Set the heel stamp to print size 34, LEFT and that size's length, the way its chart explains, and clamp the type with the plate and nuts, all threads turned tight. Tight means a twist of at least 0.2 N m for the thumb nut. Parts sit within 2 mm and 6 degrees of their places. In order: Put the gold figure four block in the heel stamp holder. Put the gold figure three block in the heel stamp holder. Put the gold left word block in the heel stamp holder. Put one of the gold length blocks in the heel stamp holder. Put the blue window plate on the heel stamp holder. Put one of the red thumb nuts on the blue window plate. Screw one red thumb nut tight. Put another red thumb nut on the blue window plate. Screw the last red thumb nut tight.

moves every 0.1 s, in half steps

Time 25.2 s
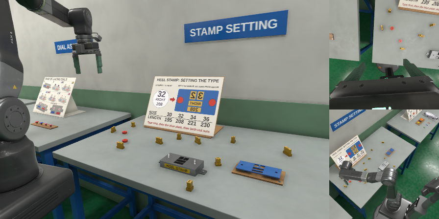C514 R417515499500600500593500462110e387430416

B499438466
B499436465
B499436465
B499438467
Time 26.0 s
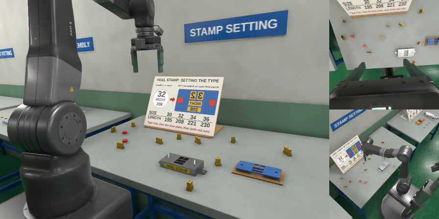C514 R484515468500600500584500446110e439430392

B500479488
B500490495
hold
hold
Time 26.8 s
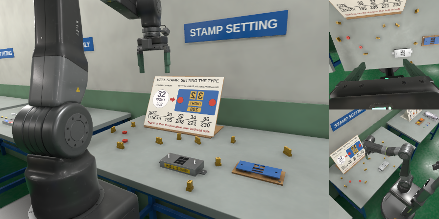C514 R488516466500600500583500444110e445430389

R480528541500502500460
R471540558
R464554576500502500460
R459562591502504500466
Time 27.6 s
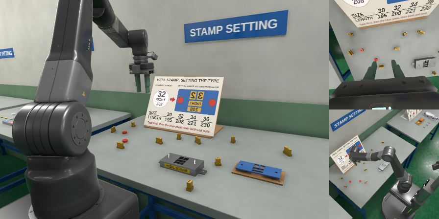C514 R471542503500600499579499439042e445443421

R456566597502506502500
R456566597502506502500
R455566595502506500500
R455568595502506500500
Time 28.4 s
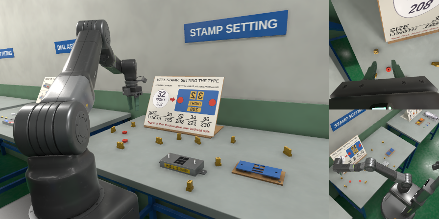C514 R452572545500600499574499433042e437478458

R477556549502502502500
R486548531
R495534514
R500520502
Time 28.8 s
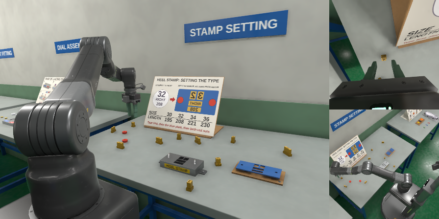C514 R449582551500600500574500433042e435492465

R502508498
hold
hold
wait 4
R500496494
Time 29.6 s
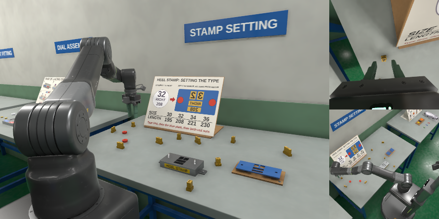C514 R449583551500600500574500433042e435492465

hold
hold
hold
R500512496500498500500
R498526496500496500500
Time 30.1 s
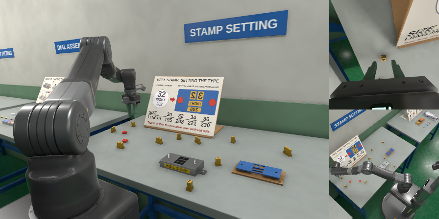C514 R449584550500600500574500433042e435492465

R498536496500494498500
R500538498
R500530498500498500500
R500518498
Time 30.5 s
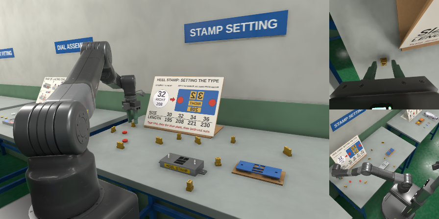C514 R449592550500600499576499435042e434496467

hold
hold
R500498496502500500460
R502498496500500500460
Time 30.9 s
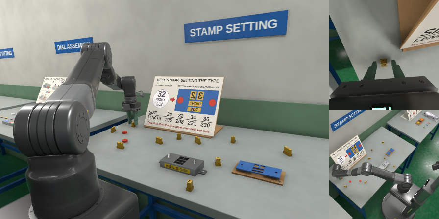C514 R449593550500600500576500435042e434496467

R502496498500500500460
R500498498
R500498496500500500479
hold
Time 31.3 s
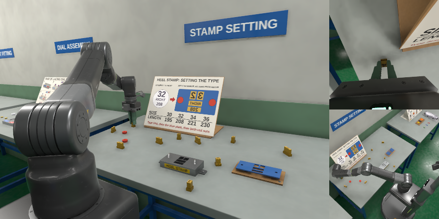C514 R449593550500600500576499435015e434497467

hold
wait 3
R500484498
R502466496500498500500
R505442488502492500500
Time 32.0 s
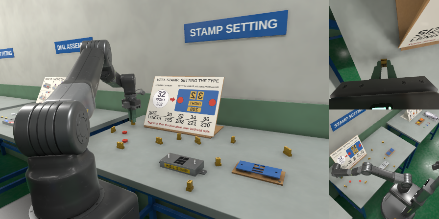C514 R449588550500600500577499437015e434495466

R512424473500484500500
R529420446500476500500
R543434419500470500500
R550452401500464500500
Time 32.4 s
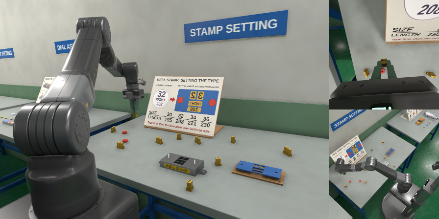C514 R456573537500600501588500453015e438476456

R552470395498460500500
R554484393498458500500
R554492395498456500500
R554494395500454500500
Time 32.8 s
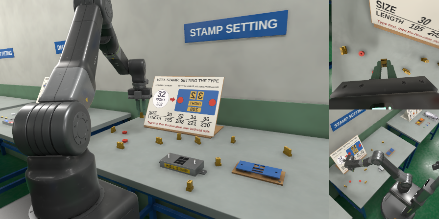C514 R468570513500600500599500485015e444460443

R554496395500454500500
R552498395498452500500
R552498397498452500500
R552498397500452498500
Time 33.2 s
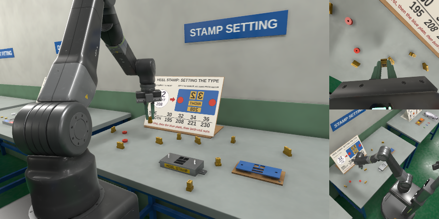C514 R480570491500600500598500521015e450450430

R552498397500452498500
R552498395500454500500
R554498395498454500500
R554498395498454500500
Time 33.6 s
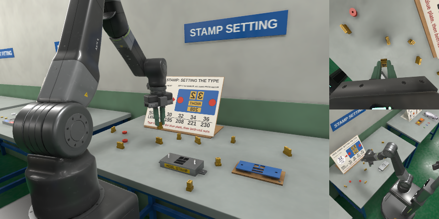C514 R492570468500600500584500555015e455443419

R554500395500458498500
R554502393500460498500
R554504393498464500500
R548510403498470500500
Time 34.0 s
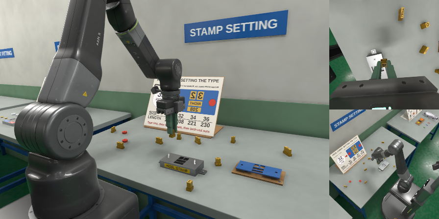C514 R503571444499600500565500576015e461439408

R541516417500476498500
R529526442500484498500
R518534465500490500500
R507532484
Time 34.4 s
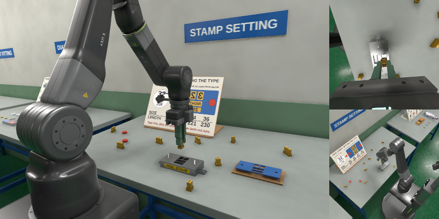C514 R509578433499600500555500583015e468440406

R502522494
R498510500
R498500500500500498500
hold
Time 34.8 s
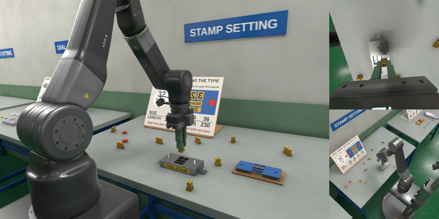C514 R509580433500600500555500583015e470441408

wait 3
R498500500
R498500502
hold
hold
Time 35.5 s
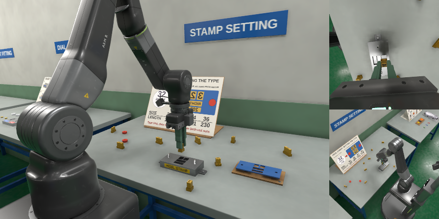C514 R509580433500600500555500583015e469441408

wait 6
R498502498
R498506498
R498508500
R498510500
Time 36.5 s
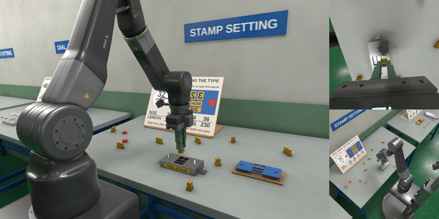C514 R509581433500600500555500583015e470442409

R498510500
R498510498
R498510498
R498510500
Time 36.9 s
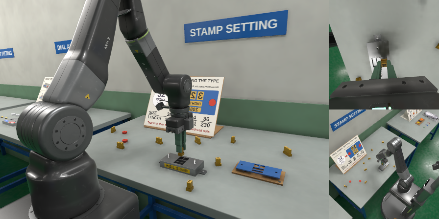C514 R509584434500600500555500583015e471443411

R498508500
R498508500
R498508498
R498508498
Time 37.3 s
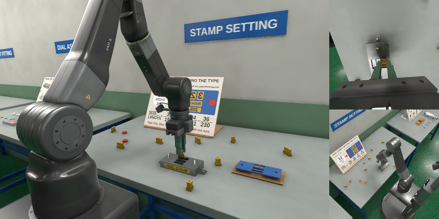C514 R509586434500600500555500583015e473445413

R500506498
R498506498
R498510498
R498508500
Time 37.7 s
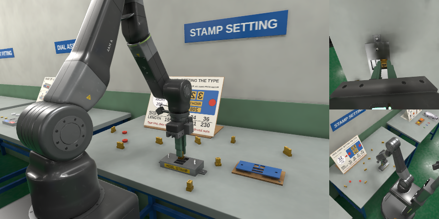C514 R509588434500600500555500583015e474446414

R498506500
R498506500
R498504498
R498498498
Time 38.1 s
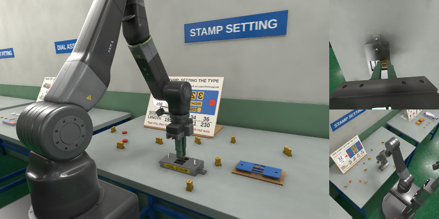C514 R509589434500600500555500583015e474447415

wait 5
R498500500500500500510
hold
hold
hold
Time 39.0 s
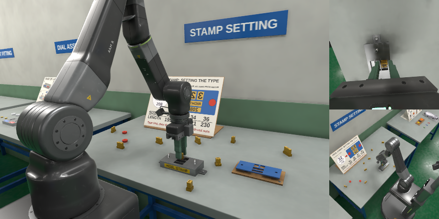C514 R509589434500600500555500583025e474447415

R498498498
hold
hold
hold
R500488498
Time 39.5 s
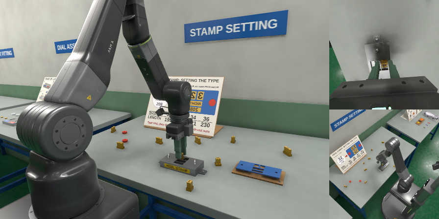C514 R509589434500600500555500583025e474447415

R500474498500500500517
R499462490
R500458474
R503462444500498500500
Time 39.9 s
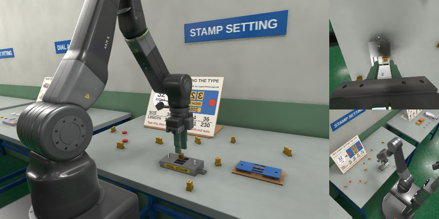C514 R509582431500600500555500583041e471442409

R505472414500496500500
R508480395500494500500
R510486389500492500500
R508494397
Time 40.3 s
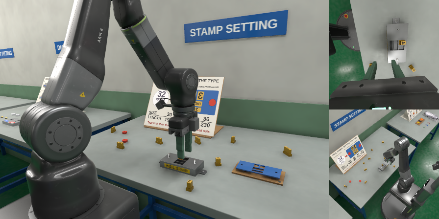C514 R511577410500600501552499586042e470437395

R505502414498496500500
R504516440
R502528462498498500500
R501528482
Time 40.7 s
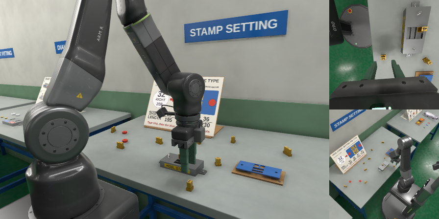C514 R512580396500600500550500587042e475437390

R500520494
R498510500
hold
hold
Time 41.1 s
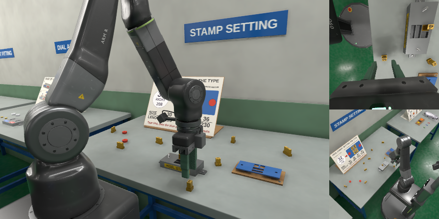C514 R512583395500600500550500587042e478439392

hold
hold
R498514500
R498530500
R498538502
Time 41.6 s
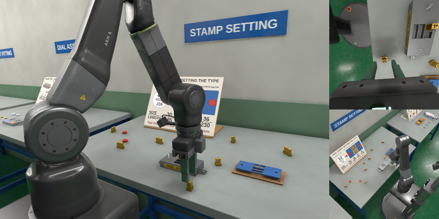C514 R512588395500600500550500587042e481441394

R498538502
R498530500
R500518498
hold
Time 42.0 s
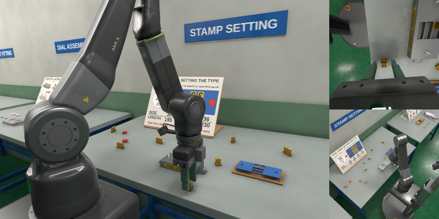C514 R512593395500600500550500587042e487445399

R498500500
R498500500500500498460
R498500500500500500460
R498498500500500500460
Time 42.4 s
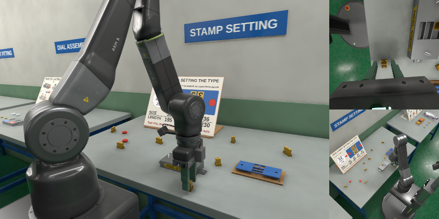C514 R512593395500600500550500587027e488446399

R498498500500500500462
hold
hold
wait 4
R500486498
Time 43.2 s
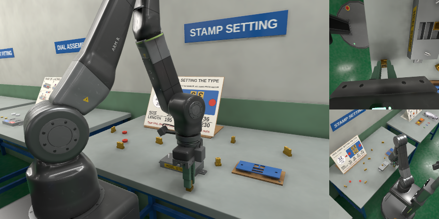C514 R512593395500600500550500587015e487446399

R500468500
R498446508
R497430520500502500500
R499432544500504500500
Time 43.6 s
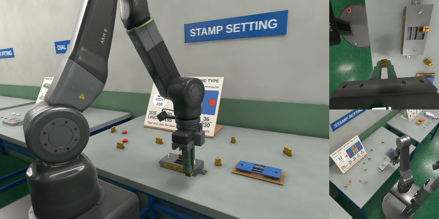C514 R512581398500600500551500586015e477438393

R500446570500504500500
R502468596500504500500
R500488610502506500500
R500504604502506500500
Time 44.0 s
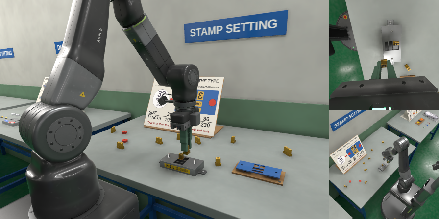C514 R512575420500600500554500584015e469437397

R501516586
R499530558500502500500
R500538530
R501532512
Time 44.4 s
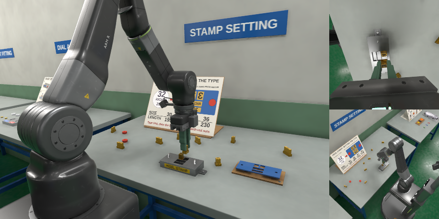C514 R513582431500600499555501583015e472442408

R498522502502500500500
R498510498
hold
hold
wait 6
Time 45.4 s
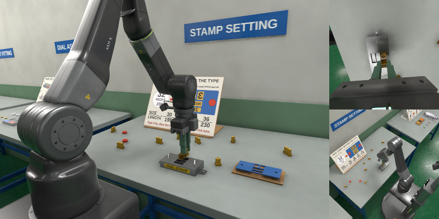C514 R513584431500600500555500583015e474444410

R498504498
R500508498
R500510498
R498508498
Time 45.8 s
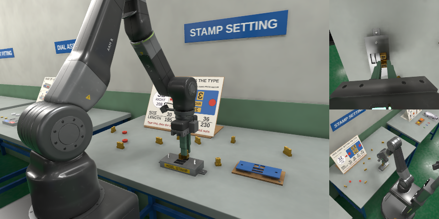C514 R513586431500600500555500583015e475445411

R498508498
R498510498
R500510498
R498510498
